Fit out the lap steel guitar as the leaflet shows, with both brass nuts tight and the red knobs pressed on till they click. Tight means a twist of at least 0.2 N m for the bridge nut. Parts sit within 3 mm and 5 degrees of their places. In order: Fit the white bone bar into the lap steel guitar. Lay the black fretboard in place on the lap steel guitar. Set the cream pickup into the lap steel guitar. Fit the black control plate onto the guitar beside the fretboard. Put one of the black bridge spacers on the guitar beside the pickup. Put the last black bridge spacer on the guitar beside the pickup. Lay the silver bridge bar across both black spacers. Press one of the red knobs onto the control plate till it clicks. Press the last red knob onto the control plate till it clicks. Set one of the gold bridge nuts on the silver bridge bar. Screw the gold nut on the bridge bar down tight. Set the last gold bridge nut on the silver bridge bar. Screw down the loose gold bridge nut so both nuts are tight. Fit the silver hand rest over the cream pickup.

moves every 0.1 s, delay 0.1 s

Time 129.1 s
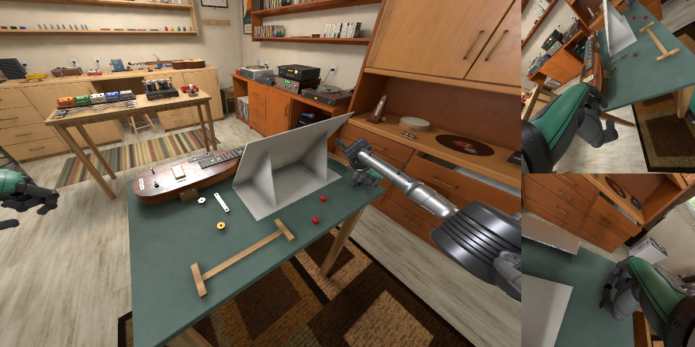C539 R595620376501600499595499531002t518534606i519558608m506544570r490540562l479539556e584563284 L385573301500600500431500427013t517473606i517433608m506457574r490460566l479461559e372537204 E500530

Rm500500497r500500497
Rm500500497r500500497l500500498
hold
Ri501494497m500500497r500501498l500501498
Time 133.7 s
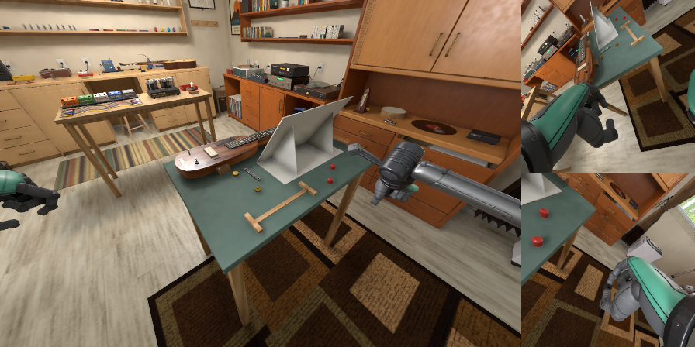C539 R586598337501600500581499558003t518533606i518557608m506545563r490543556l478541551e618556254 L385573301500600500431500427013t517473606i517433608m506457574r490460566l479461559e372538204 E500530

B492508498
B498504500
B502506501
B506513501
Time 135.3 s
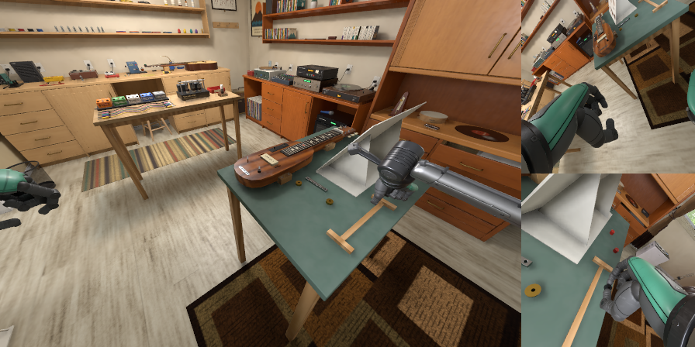C537 R586597340501600501581499558002t517533606i518558608m506545563r490543556l478541551e613557263 L385573305500600501432501427013t517473606i517433608m506457574r490460566l479461559e368538214 E500530

Rt500501499i501497498m500500502r500499501l501500501 B526562507
Rm500499503r500499502l501499502 B525558506
Rm500499503r500499503 B521553506
Rm500500503l500499502 B517548506
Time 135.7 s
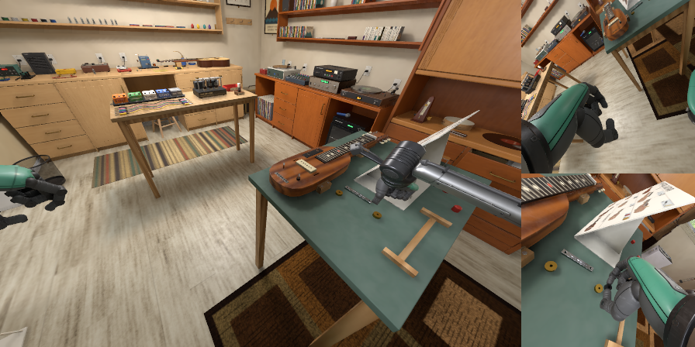C539 R590598339501600499581499558002t517533606i519558608m506544565r490542558l479541553e620555255 L389574303500600499431500427013t517473606i517433608m506457574r490460566l479461559e374536208 E500530

B515543506
B513537505
B511529504
B508520502
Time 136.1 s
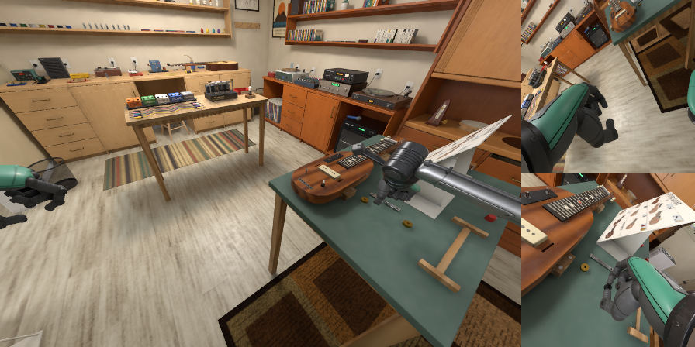C538 R590598339501600500581499558002t518533606i519558608m506544568r490542559l478540554e623555254 L390574303500600500432500427013t517473606i517433608m506457574r490460566l479461559e377537207 E500530

B504511501
hold
hold
hold
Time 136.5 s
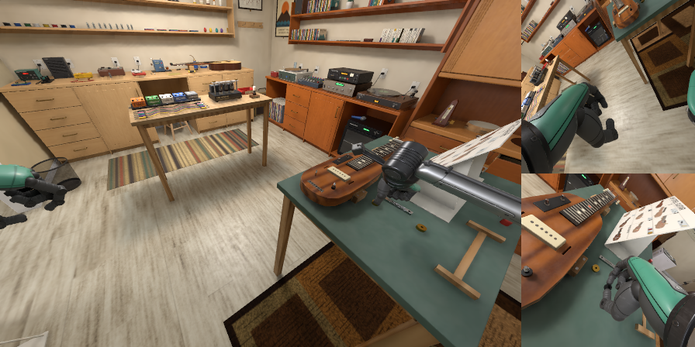C538 R590598339501600500581499558002t518533606i519558608m506544568r490542559l478540554e622556255 L389573303500600500431500427013t517473606i517433608m506457574r490460566l479461559e376537208 E500530

hold
hold
hold
hold
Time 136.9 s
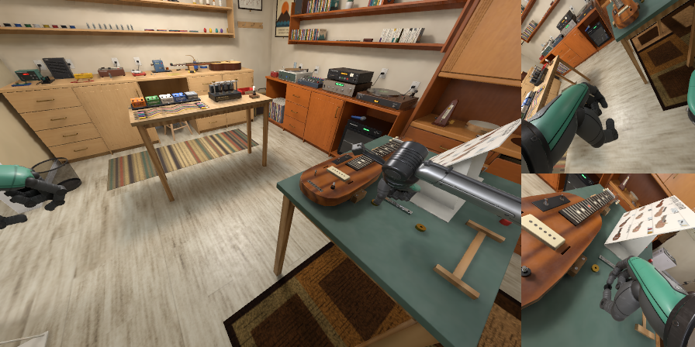C538 R590598339501600500581499558002t518533606i519558608m506544568r490542559l478540554e622556255 L389573303500600500431500427013t517473606i517433608m506457574r490460566l479461559e376537208 E500530

L502500501
hold
hold
R500496503
R497490505
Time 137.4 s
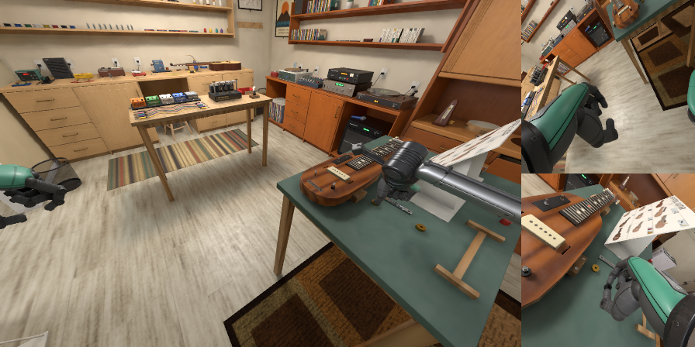C538 R589597339501600500581499558002t518533606i519558608m506544568r490542559l478540554e622555256 L389573303500600500431500427013t517473606i517433608m506457574r490460566l479461559e376537208 E500530

R491489512
R484493519
R478498526
R474502530500501500500
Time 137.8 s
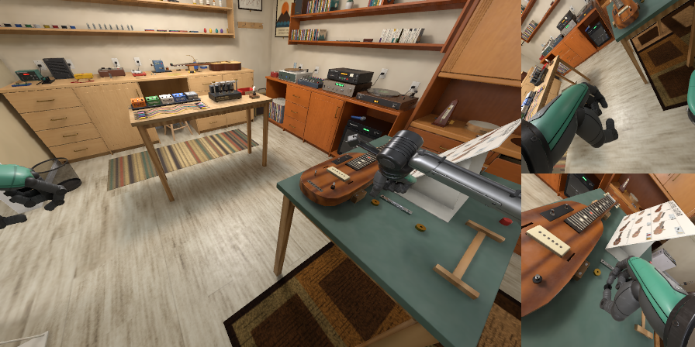C538 R584593345501600500581500558002t518533606i519558608m506544568r490542559l478540554e616558264 L389573303500600500431500427013t517473606i517433608m506457574r490460566l479461559e376537208 E500530

R470503535
R466503538500501500500
R464504541e456499540
R463504541500501500500e454495537
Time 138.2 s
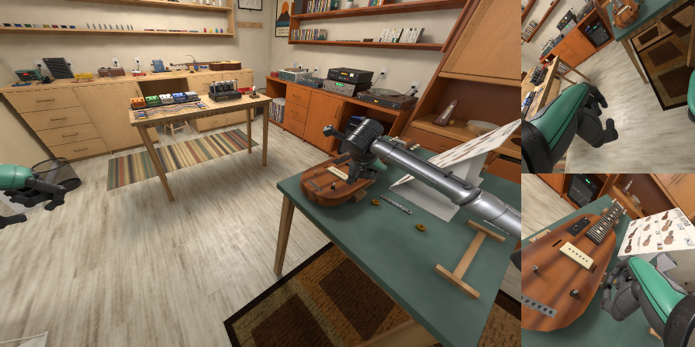C538 R569593361501600499582500557002t518533606i519558608m506544568r490542559l478540554e601560280 L389573303500600500431500427013t517473606i517433608m506457574r490460566l479461559e376537208 E500530

R466505539i500495498m500500499e453494532
R469505535t500502499l501500499e455493526
R475506529i501494497m500500498r500500499l501501499
R481508523501501500500t500503499m500500497r500501498l500501498
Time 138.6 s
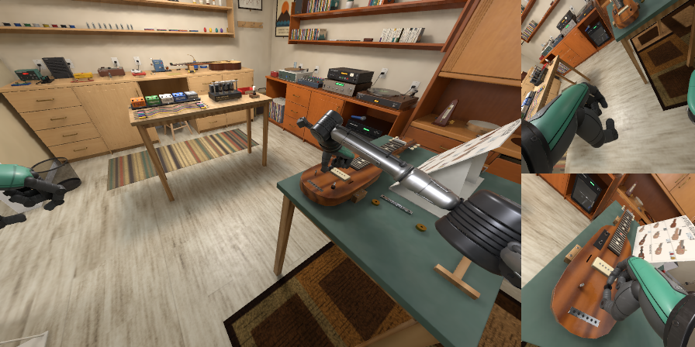C538 R556594374501600499583500556002t518533606i518558608m506544567r490542559l479540554e583557291 L389573303500600500432500427013t517473606i517433608m506457574r490460566l479461559e376537208 E500530

R489510515
R495511509501500500500m500500498r500501498l500501498
hold
hold
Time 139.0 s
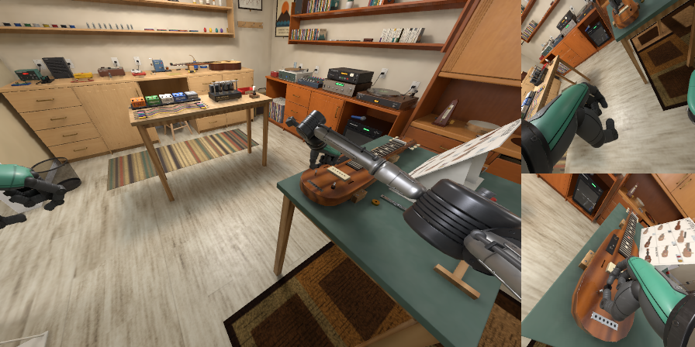C538 R551598379501600499583499556002t518533606i519558608m506544564r490543557l478542551e577557293 L389573303500600500431500427013t517473606i517433608m506457574r490460566l479461559e376537208 E500530

hold
hold
R501503502
hold
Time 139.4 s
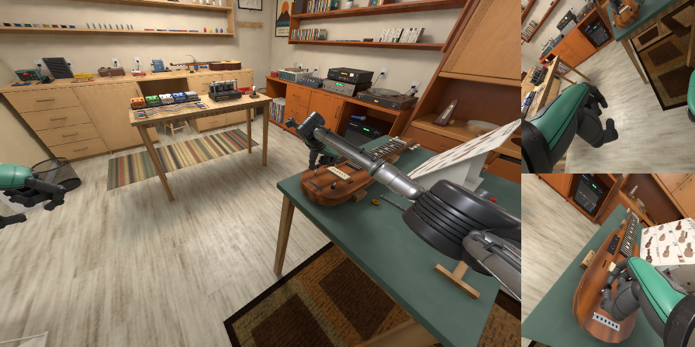C538 R552598379501600500583499556002t518533606i519558608m506544564r490543557l478542551e578557293 L389573303500600500431500427013t517473606i517433608m506457574r490460566l479461559e376537208 E500530

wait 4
R501503503
hold
R501502503
hold
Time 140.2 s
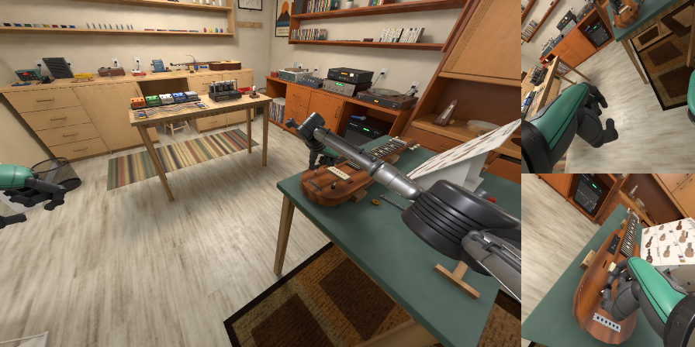C538 R552598379501600500583499556002t518533606i519558608m506544564r490543557l478542551e577557293 L389573303500600500431500427013t517473606i517433608m506457574r490460566l479461559e376537208 E500530

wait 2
R500503500500500498500
R500503499501500497500
R500504499502500496500
R501505499502500496500
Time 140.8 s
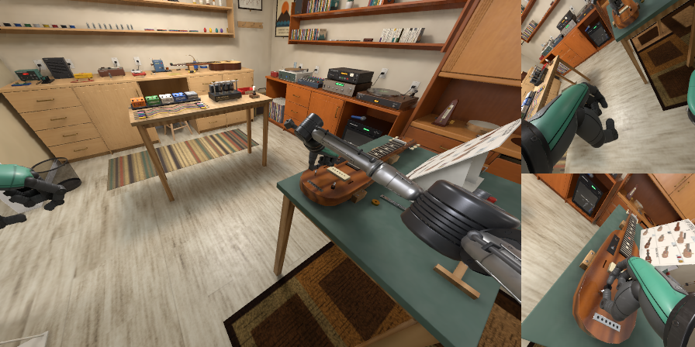C538 R552598379505600501583495556002t518533606i519558608m506544564r490543557l478542551e577558292 L389573303500600500431500427013t517473606i517433608m506457574r490460566l479461559e376537208 E500530

R501506500
R501506501
R501505502
R501505502
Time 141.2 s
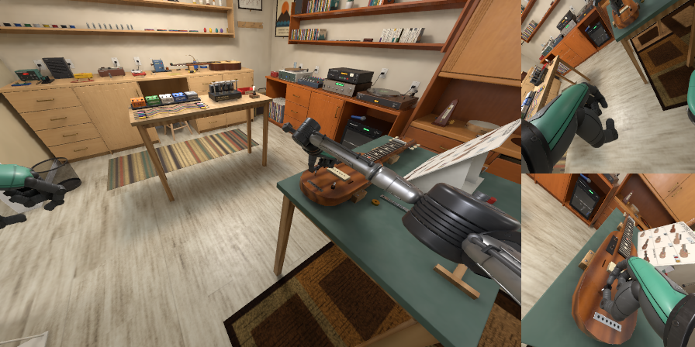C538 R552600378507600502583493556002t518533606i519558608m506544564r490543557l478542551e578559292 L389573303500600500431500427013t517473606i517433608m506457574r490460566l479461559e376537208 E500530

R501505502
R501505502
R501506502
R501507502
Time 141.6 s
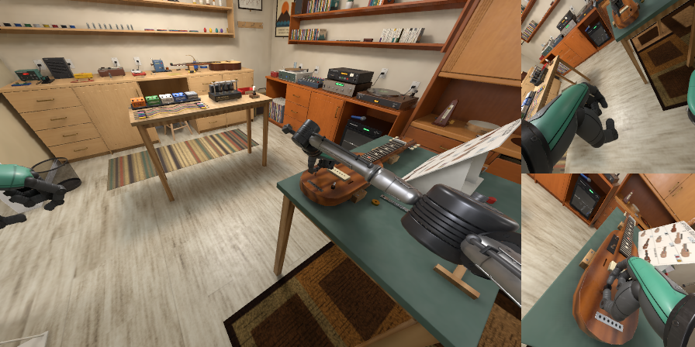C538 R552601378507600502583493556002t518533607i519557608m506544564r490543557l478542551e577559292 L389573303500600500431500427013t517473606i517433608m506457574r490460566l479461559e376537208 E500530

R501508502
R501508502
R501508502
R501509502
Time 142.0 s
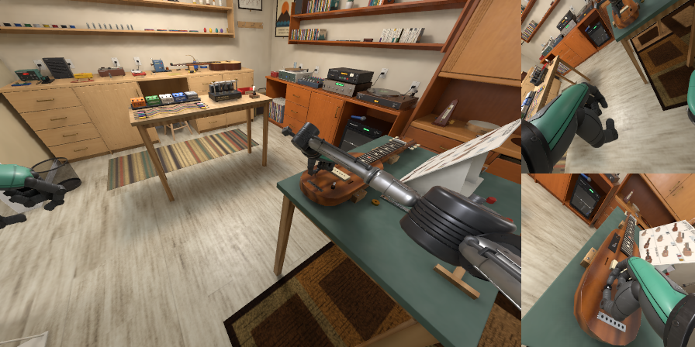C538 R552603378507600503583493556002t518533606i519557608m506544564r490543557l478542551e577560292 L389573303500600500431500427013t517473606i517433608m506457574r490460566l479461559e376537208 E500530

R501511502
R501509502i501495498m500501499
R501506502t500502499i500496498m500501500
R501505502t500501499i500497498m500500502r500499501l500499502
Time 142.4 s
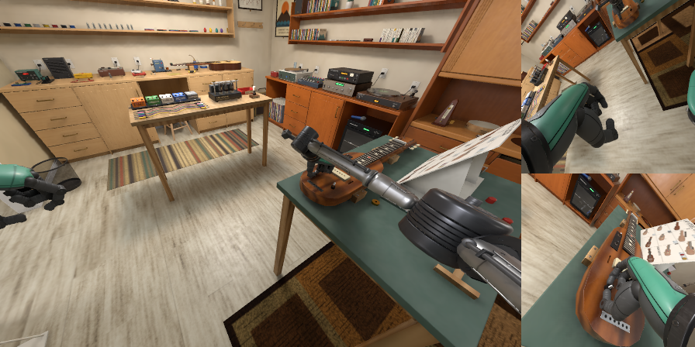C538 R552606378507600502583493556003t518533607i519557608m506545563r490543557l478542551e577561291 L389573303500600500431500427013t517473606i517433608m506457574r490460566l479461559e376537208 E500530

R501505502m500499503r500499502
R501505502m500499503r500499503l501499503
Rm500499503
hold
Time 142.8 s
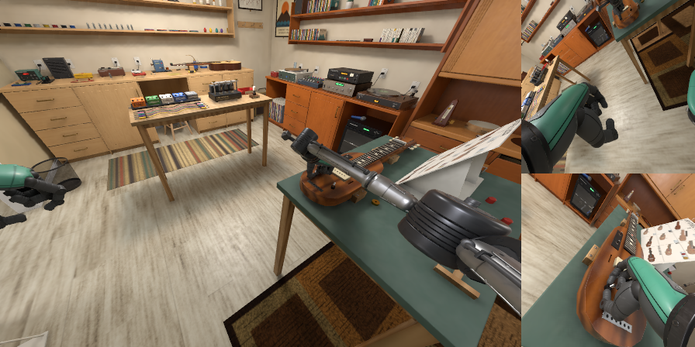C538 R552607378507600503583493556002t518533606i518558607m506544567r490542560l479541554e577562292 L389573303500600500431500427013t517473606i517433608m506457574r490460566l479461559e376537208 E500530

hold
Ri500498500
R501503502t500500501i500499500m500500499
Rt500499500i500501500
Rt500498500i500502499
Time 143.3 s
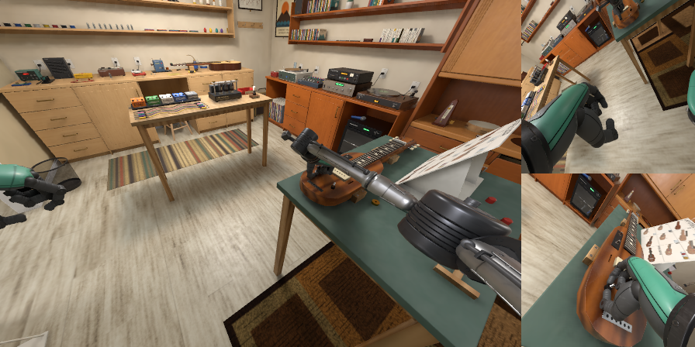C538 R552607378507600502583493556003t518533607i518558608m506543567r490542560l479541554e577562292 L389573303500600500431500427013t517473606i517433608m506457574r490460566l479461559e376537208 E500530

R501503502t500497500i500502499
Rt500496501i500503500
Rt500493501i499507500m500500503r500500502l500500502
Rt499493500m500500505r500498503l500498503
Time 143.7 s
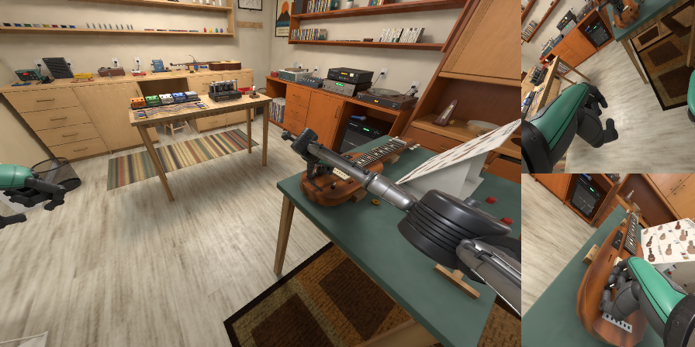C538 R552607378507600502583493556008t518529606i518563607m506543567r490542560l479541555e577562291 L389573303500600500431500427013t517473606i517433608m506457574r490460566l479461559e376537208 E500530

Rt499493500i499504500m500500506r500498503l500499504
Rr500499503l500499503
hold
Rt500499500m500500501r500500502
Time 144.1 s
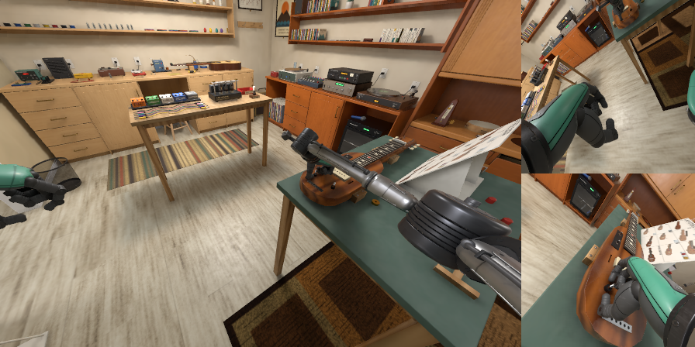C538 R552607378507600502583493556016t517524605i517566607m506543573r490540565l478539559e577562291 L389573303500600500431500427013t517473606i517433608m506457574r490460566l479461559e376537208 E500530

R500502502
R500501502t500500501
R501497502t500501500m500500501l500500501
R502491501t500502501
R507486499t501503500r500500501
R514483497499500500500
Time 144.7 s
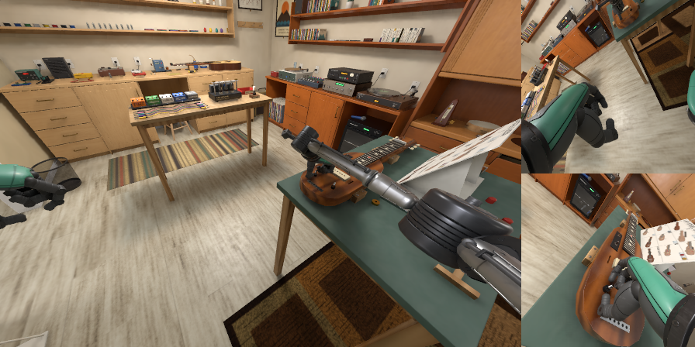C538 R552602378507600503583493556014t517525606i517567607m506543574r490540566l478539560e578560291 L389573303500600500431500427013t517473606i517433608m506457574r490460566l479461559e376537208 E500530

R520484495t500502500e517491497
R523487493t500501500
R519494495
R511504498
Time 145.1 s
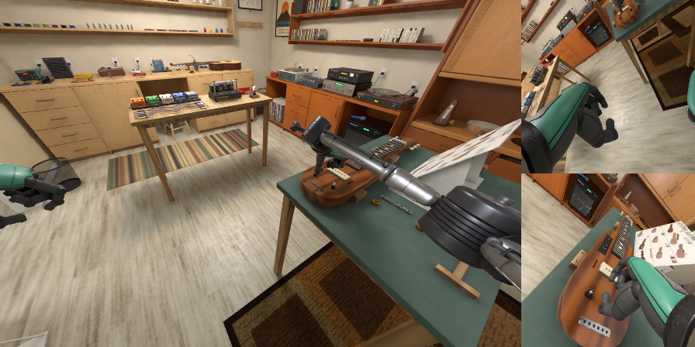C538 R560596375507600502583493556013t517527606i517567607m506543574r490540566l478539560e586558289 L389573303500600500431500427013t517473606i517433608m506457574r490460566l479461559e376537208 E500530

R505509500
hold
hold
R501502502500499501500
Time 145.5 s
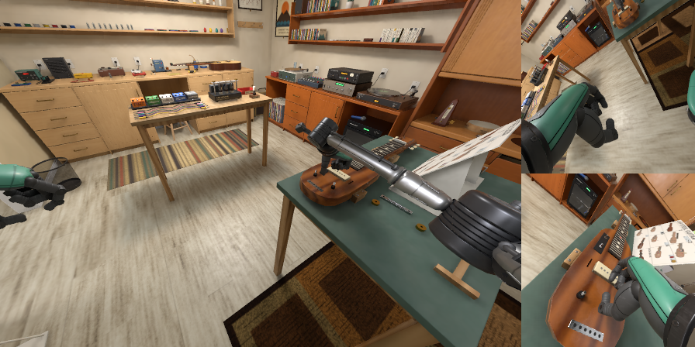C538 R562598374507600502583493556012t517527606i517567607m506543574r490540566l478539560e587559288 L389573303500600500431500427013t517473606i517433608m506457574r490460566l479461559e376537208 E500530

hold
hold
Rt500499501i500501502
Rt501494509i500509511m499501511
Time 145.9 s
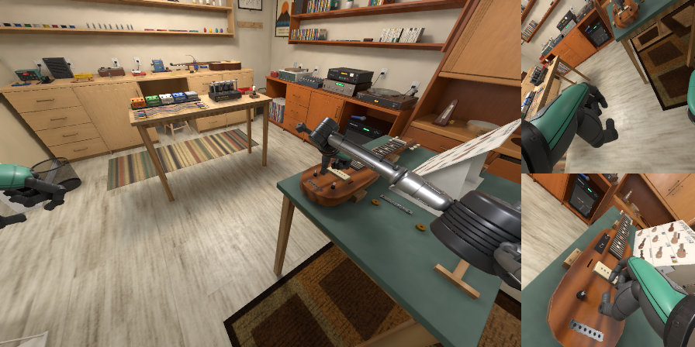C538 R562598375506600502582494557013t517527606i517567608m506543574r490540566l478539560e588559288 L389573303500600500431500427013t517473606i517433608m506457574r490460566l479461559e376537208 E500530

Rt500480517i500524517m498514534
Rt499468515i504533513m499544547
Rt500468507i506524505m501558536
Rt498480500i506511500m502547515
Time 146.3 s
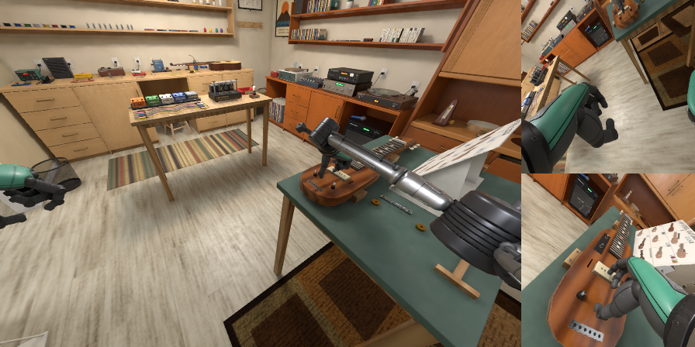C538 R562598375506600502582494557080t517496624i520600625m505582624r490540566l478539560e588559288 L389573303500600500431500427013t517473606i517433608m506457574r490460566l479461559e376537208 E500530

Ri503506499m501525502
hold
Rt499499500
hold
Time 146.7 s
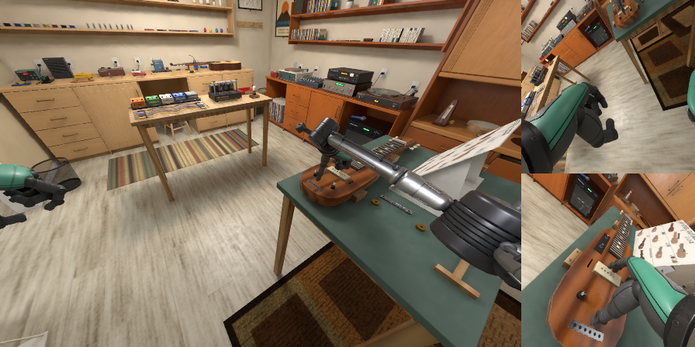C538 R562598375506600502582494557096t515487623i523606624m506606626r490540566l478539560e588559288 L389573303500600500431500427013t517473606i517433608m506457574r490460566l479461559e376537208 E500530

hold
R502496501t500511502i500494502m500494500
R505490500499501500500t500512501i500489501m500489499
R512488498t500512501i500488501m500489500
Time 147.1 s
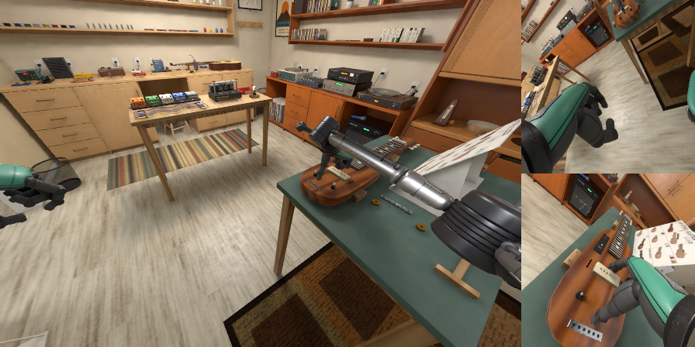C538 R562595374506600502582494556089t515496625i523600626m506601625r490540566l478539560e588558288 L389573303500600500431500427013t517473606i517433608m506457574r490460566l479461559e376537208 E500530

R520491495500502500500t500511500i500490500m500488500
R528494492500502501500t500512500i500490500m500488500
R534498490499503501500t500512500i500489500m500488500
R540500488499503501500t500511500i500490500m500488500e525495485
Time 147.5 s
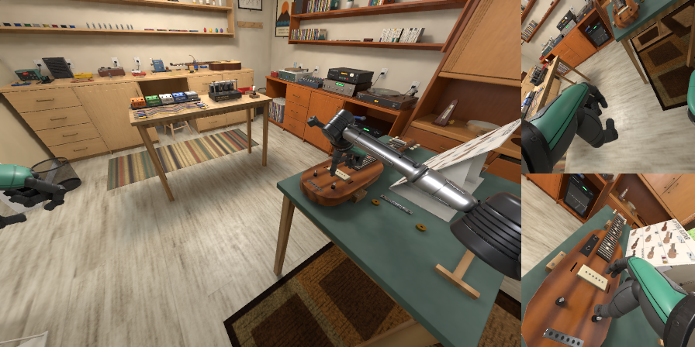C538 R575592370506600501585495553057t515512625i523584626m506584625r490540566l478539560e596558284 L389573303500600500431500427013t517473606i517433608m506457574r490460566l479461559e376537208 E500530

R543501486500503500500t500509500i500490500m500489500
R544505482499501501500t500502500i500496500m500495500
R543511478498499502500t500502500i500495500m500496500
R539517472499500502500i500498500m500499500
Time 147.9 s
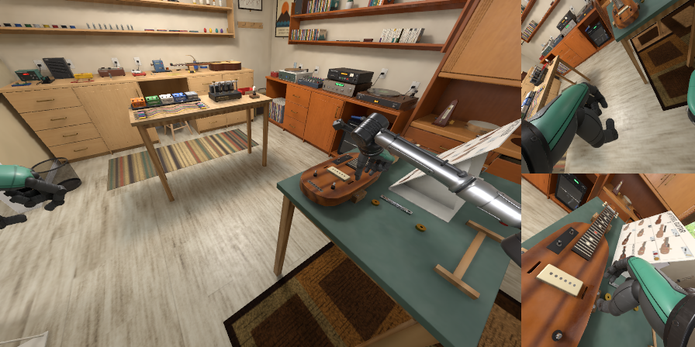C538 R593594361504600500585496552043t515517625i523576626m506575625r490540566l478539560e609557274 L389573303500600500431500427013t517473606i517433608m506457574r490460566l479461559e376537208 E500530

R535522469499502502500t500506499i500495499m500496499r500501498l501500498
R533524469499503502500t500501500i500498500m500499500r499500500l501500500
R534524474t500501500
R534520491499498501500t500499500r500500501
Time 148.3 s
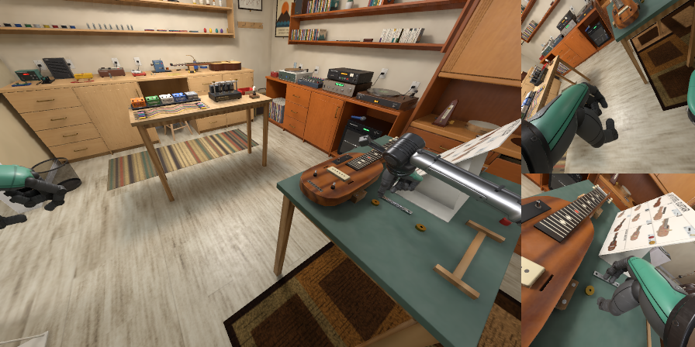C538 R608603348502600499587498550039t515520624i523574626m506574625r490540566l479539560e620557259 L389573303500600500431500427013t517473606i517433608m506457574r490460566l479461559e376537208 E500530

R533515508499494501500i500501500
R528513516499492501500e503494497
R521512515499493501500
R514511509500496500500
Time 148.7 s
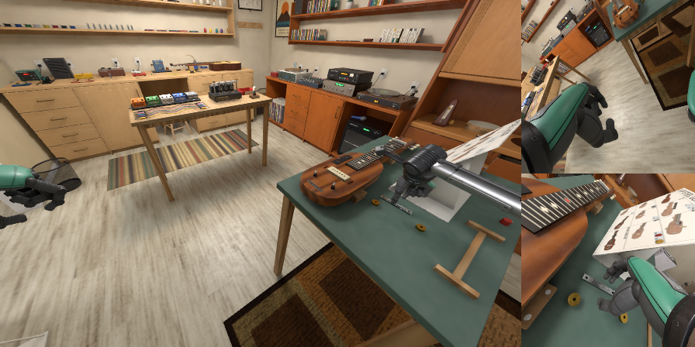C538 R618608353501600498581501558040t515519624i523575626m506574625r490540566l479539560e621556257 L389573303500600500432500427013t517473606i517433608m506457574r490460566l479461559e376537208 E500530

R508511504500498500500
hold
R502503502
hold
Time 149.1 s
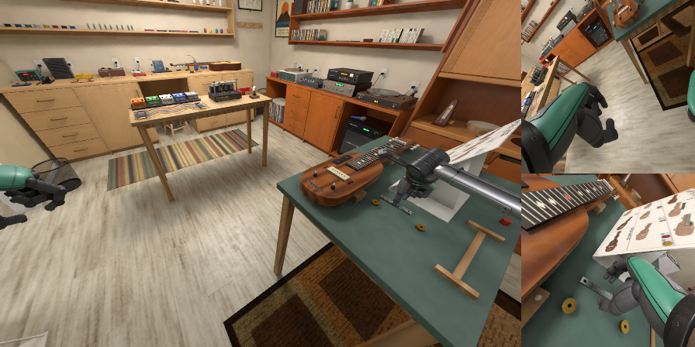C538 R619610353501600498581500559040t515519624i523575626m506574625r490540566l479539560e621557257 L389573303500600500431500427013t517473606i517433608m506457574r490460566l479461559e376537208 E500530

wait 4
R501507503t500505500i500494500m500495500
R502511503
R502514503i500494500m500495500
R502515503t500504500i500494500m500495500
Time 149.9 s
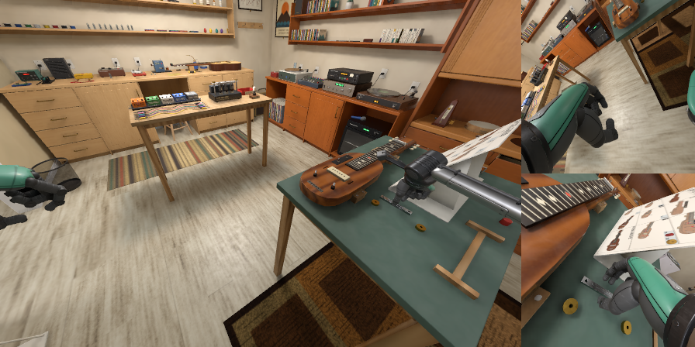C538 R619613354501600498581500559029t515524624i523568626m506568625r490540566l479539560e620558257 L389573303500600500431500427013t517473606i517433608m506457574r490460566l479461559e376537208 E500530

R501513503i500494500m500495500
R501509502t500504500i500493500m500495500
R501506502t499504500i500493500m500495500
Rt499504500i500493499m500495500
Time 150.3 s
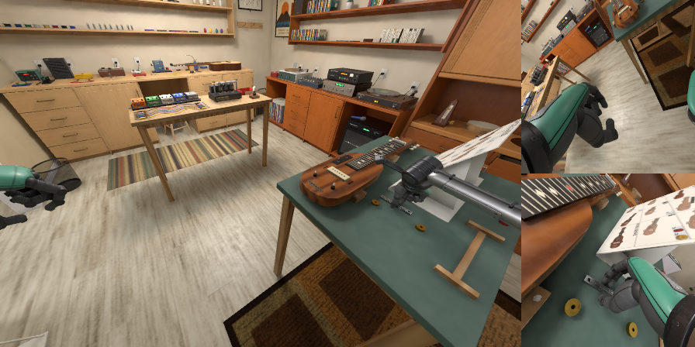C538 R620616354501600499581500559018t515529624i524561626m506562625r490540566l479539560e620559258 L389573304500600500431500427013t517473606i517433608m506457574r490460566l479461559e376537208 E500530

Rt500504500i500492499m500495500
Rt500504500i500493499m500495500
Rt500505500i500498500m500495500
Rt500499500i500500499m500495500
